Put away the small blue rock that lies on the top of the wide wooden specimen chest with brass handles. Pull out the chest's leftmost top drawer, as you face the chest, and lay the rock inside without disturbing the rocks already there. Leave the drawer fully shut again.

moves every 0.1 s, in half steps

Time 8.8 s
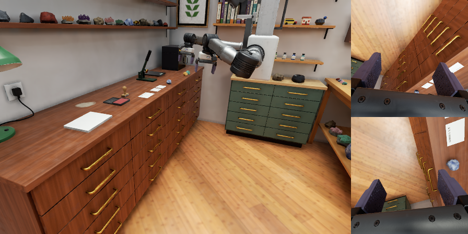C524 R525564654486599492413492549094e586529718 L549561551490599509401491494094e581536473

hold
R497502503500504500500
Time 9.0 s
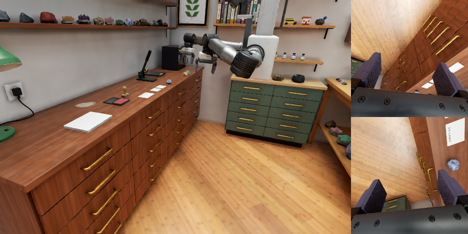C524 R525564654486599492413492549094e586529718 L549561551490599509401491494094e581536473

R493506508499512503500
R485514516497520503500
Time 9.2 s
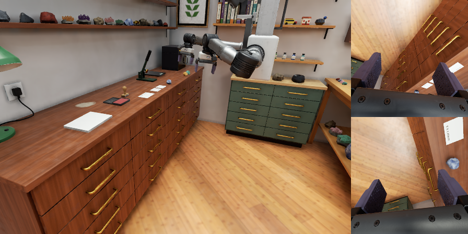C524 R524565655485598492416491554094e587529718 L549561551490599509401491494094e581536473

R481520522498528505500
R478522528498536505500
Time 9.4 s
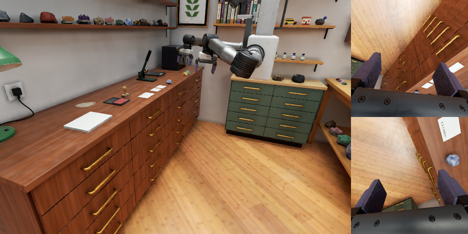C524 R522567658482598493423490563094e587530719 L549561551490599509401491494094e581536473

R477522531498538505500
R475524531498538505500
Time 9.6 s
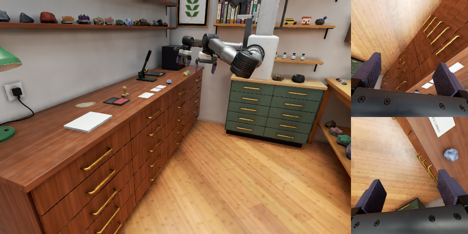C524 R519569661480598495434490574094e587532720 L549561551490599509401491494094e581536473

R476524529496538506500
R476524529496538506500
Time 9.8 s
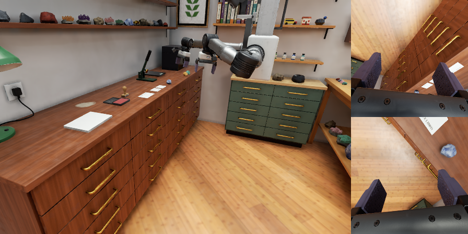C524 R517572665477597497445490583094e588533720 L549561551490599509401491494094e581536473

R476524529498538505500
R476524529499538507500
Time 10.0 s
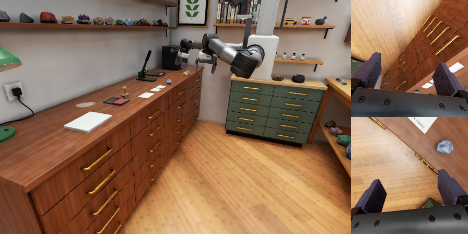C524 R514575668475597500458489590094e588534721 L549561551490599509401491494094e581536473

R476522529499538507500
R477522531496538506500
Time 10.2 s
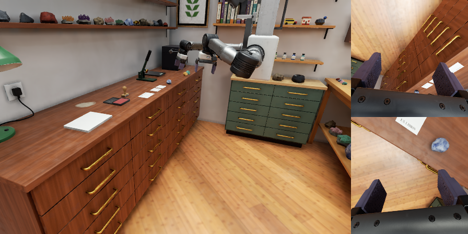C524 R511577671472596503472489595094e588536721 L549561551490599509401491494094e581536473

R477522531496536506500
R477524531498538505500
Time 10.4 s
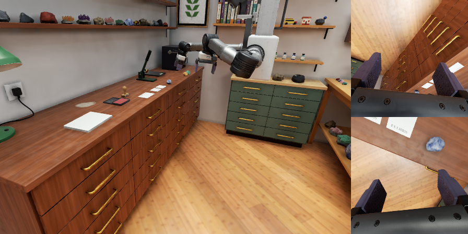C524 R509580674471596505485490598094e588537721 L549561551490599509401491494094e581536473

R476524529499538507500
R476524529499538507500
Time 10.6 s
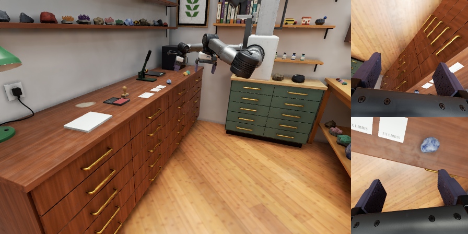C524 R506582677470595509500490600094e587539720 L549561551490599509401491494094e581536473

R477524531496538506500
R477524531496538506500
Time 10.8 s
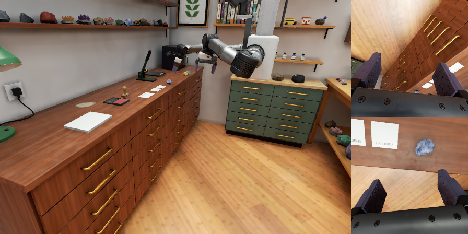C524 R504585681469594512515492599094e587540719 L549561551490599509401491494094e581536473

R478524530498536505500
R478522530499536507500
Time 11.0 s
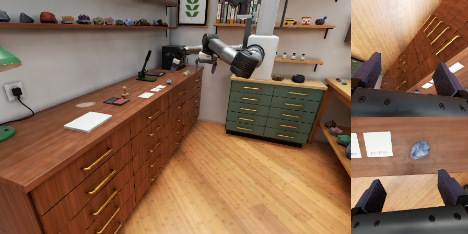C524 R501588684469594516528493596094e586542718 L549561551490599509401491494094e581536473

R477522531499538507500
R477524531496538506500
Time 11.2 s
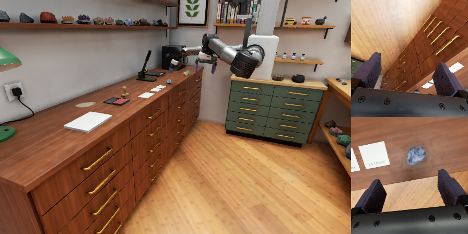C524 R499590687469593520542495591094e585543717 L549561551490599509401491494094e581536473

R477524531496538506500
R478522528498536505500
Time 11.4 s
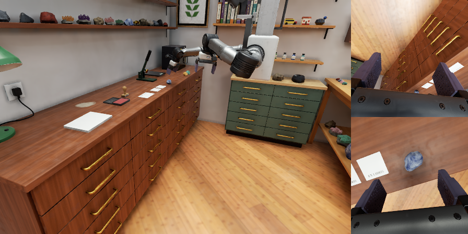C524 R496593691470593522554497584094e584545715 L549561551490599509401491494094e581536473

R481520526498534505500
R484518523498528505500
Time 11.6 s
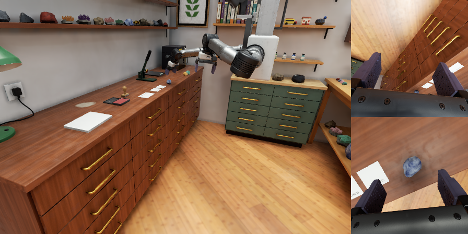C524 R494595693472593525564499577094e583546712 L548561551490599509401491494094e581536473

R488514517500520504500
R493506510501512502500
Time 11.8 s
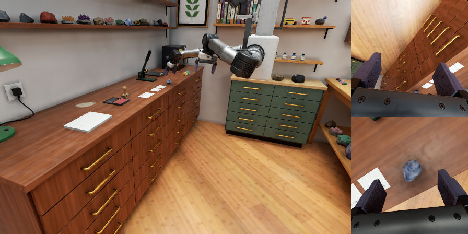C524 R493596695472592527569500572094e582547711 L549561551490599509401491494094e581536473

R497502503
hold
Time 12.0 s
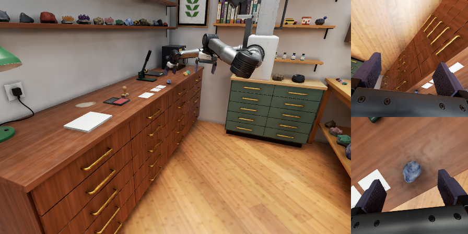C524 R493596695473592527570500572094e582547710 L549561551490599509401491494094e581536473

hold
R501516502500500500482
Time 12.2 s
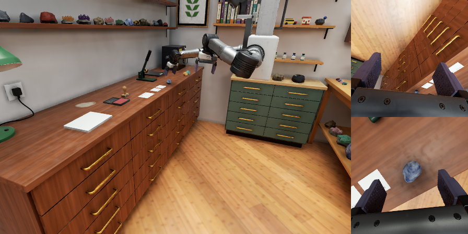C524 R493596695472592527570500572094e582547710 L549561551490599509401491494094e581536473

R498534505
R497550508
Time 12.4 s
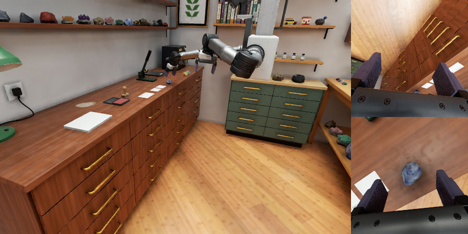C524 R492601696473592527570500572084e582549710 L549561551490599509401491494094e581536473

R496560511498500501500
R494560511
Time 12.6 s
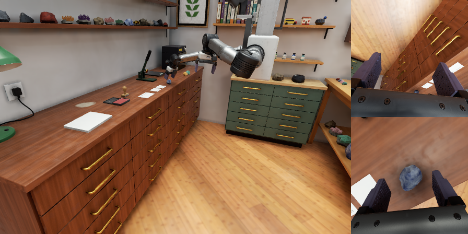C524 R492608697472592527570500572076e582552709 L549561551490599509401491494094e581536473

R492554510
R494540505
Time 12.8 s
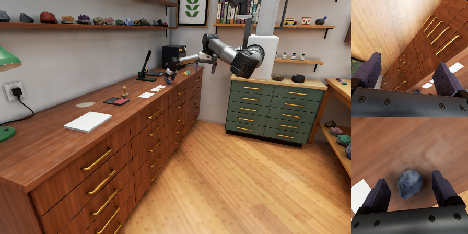C524 R491613698472592527570500572076e582555707 L549561551490599509401491494094e581536473

R498530501501500502460
R501516502501500502460
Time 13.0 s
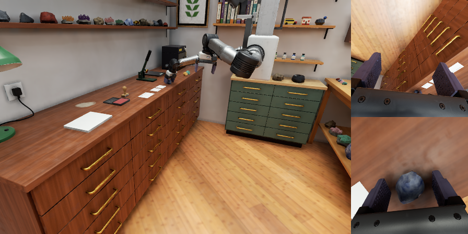C524 R491616698472592527570500571076e582557706 L549561551490599509401491494094e581536473

R501508502500500500460
R498504501500500500460
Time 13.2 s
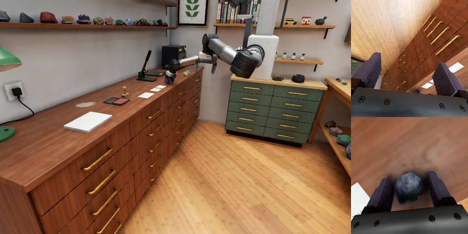C524 R491616698472592527570500571059e582558706 L549561551490599509401491494094e581536473

R499502498500500500460
R500500500500500500460
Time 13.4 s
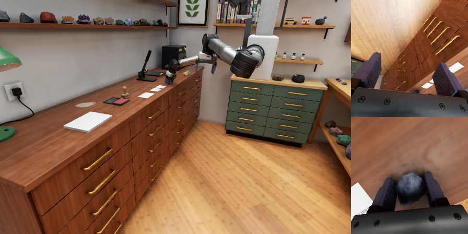C524 R491616698472592527570500572051e582558705 L548561551490599509401491494094e581536473

R500500500500500500490
R500500500500500500490
R500500500500500500490
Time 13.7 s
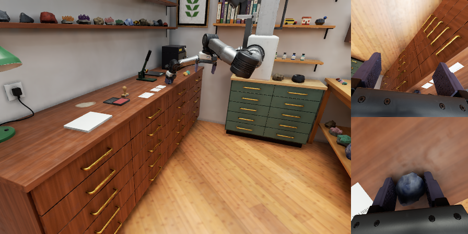C524 R491616698472592527570501572051e582558705 L549561551490599509401491494094e581536473

hold
hold
R500478500500498500500 L500500500500500500460
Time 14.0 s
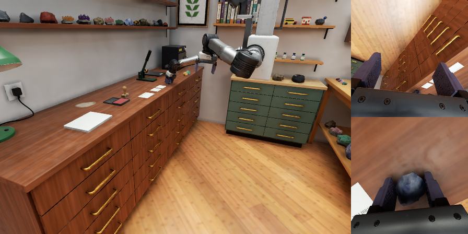C524 R491616698472592527570500572051e582558705 L549561551490599509401491494094e581536473

R500454500499494498500 L500500500500500500460
R498424501499488498500 L500500500500500500460
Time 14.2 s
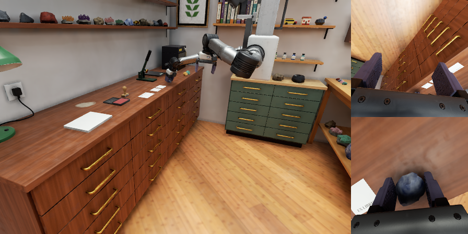C524 R491610698472592526568500574051e582556707 L549561551491599509401491494087e581536473

R498408501499482498500 L498500501500500500460
R499420498498472496500 L498500501500500500460
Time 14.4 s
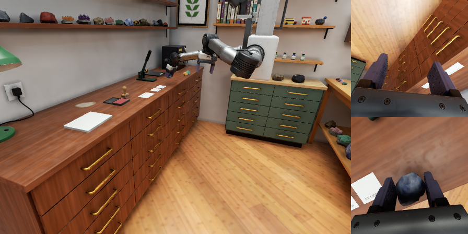C524 R491600698470593523562500579051e582551710 L548561551490599509401491494069e581536473

R499448498498464496500 L500500500500500500460
R499474498498464496500 L502500499500500500465
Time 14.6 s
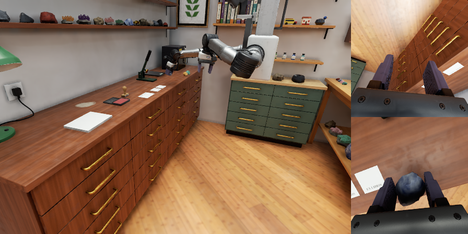C524 R491596698469593518550500587051e583548712 L548561551490599509401491494051e581536473

R500486500498466496500
R499492498498474496500
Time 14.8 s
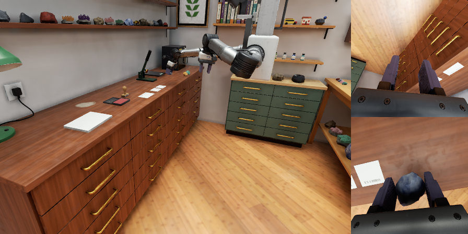C524 R491595698468594514539500592051e584547713 L549561551491599509401491494033e581536473

R499494498499482498500
hold
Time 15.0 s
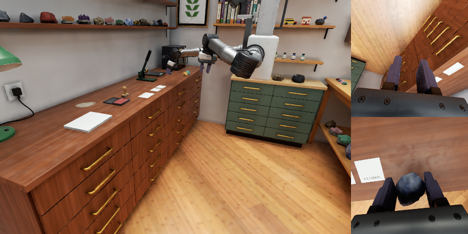C524 R491594697468594512534500594051e584547714 L549561551490599509401491494030e581536473

hold
hold
B500502501
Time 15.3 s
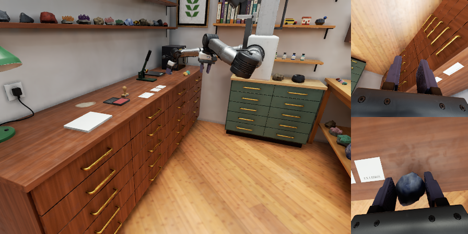C524 R491594697468594512534500594051e584547714 L549561551490599509401491494030e581536473

B500507503
B500514507
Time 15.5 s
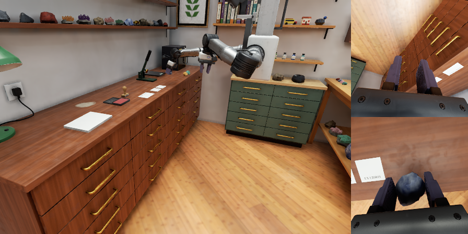C524 R490594696468594512534499594051e583547713 L549561550491599509401491494030e581536472

B500522510
B500529514
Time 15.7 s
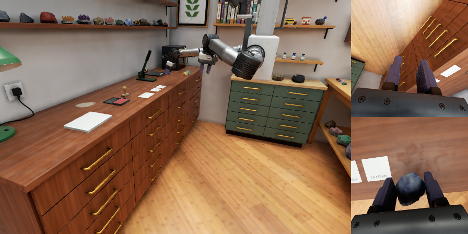C524 R487594690468594511532500595051e580547708 L548561545490599509401491492030e582536467

B501537517
B502543521
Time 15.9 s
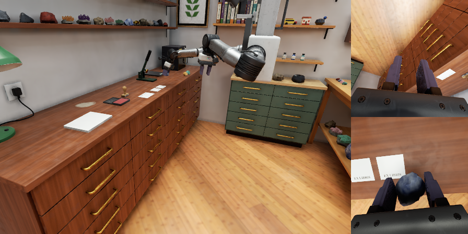C524 R483594679468594511530500595051e575547699 L547561535490599508401491490030e582536458

B502549523
B503554526
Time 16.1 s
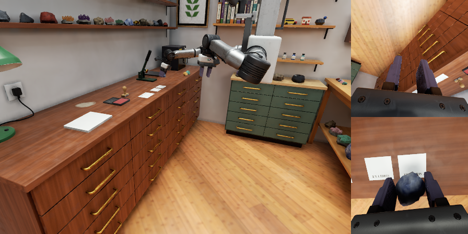C524 R476594663467594510527500596051e568547687 L545561522490599508401491487030e583536446

B505559528
B506564530
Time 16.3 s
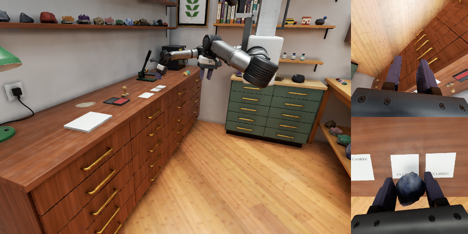C524 R468594644467594508523500597051e559547672 L543561506490599508402491483030e585536432

R497498499 B508567531
B510569532
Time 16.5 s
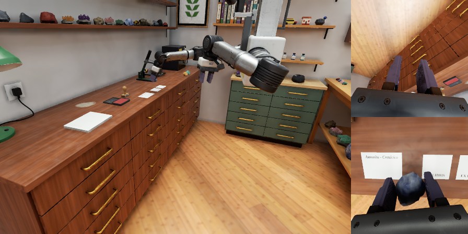C524 R460594623466594507518500598051e549547654 L541561488489599507403491478030e586536416

B511570533
B513571534
